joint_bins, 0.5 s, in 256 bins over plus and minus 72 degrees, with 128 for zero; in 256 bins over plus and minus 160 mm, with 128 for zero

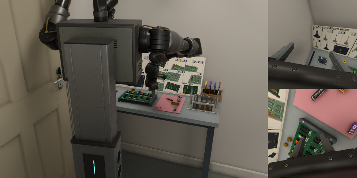R joints 74 31 -106 111 -61 -43 43, 497 -184 80, 39 6 -92, -80 -48 -36, 48. L joints 145 -2 -125 121 -73 -4 -167, 552 140 499, 74 31 -60, 5 -91 -41, 110. Torso joints 840. Base. Camera -1029 -364 749, 90 18 -39, 19 -98 -1

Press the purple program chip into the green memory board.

129 134 110 148 129 110 66 112 128 128 128 128 128 128 128 255 128 128 128 128
